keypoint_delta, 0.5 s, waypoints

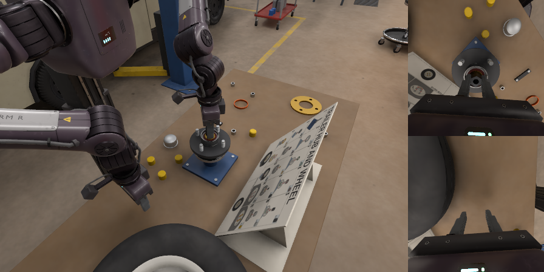R -199 567 319, 0 100 1, -73 0 68, 44. L -1 502 521, 0 100 0, -11 0 99, 23. Base. Camera 664, -3 71 71, 100 4 0

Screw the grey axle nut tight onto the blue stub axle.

R500500500 L499500500506499511497499489 B500500500
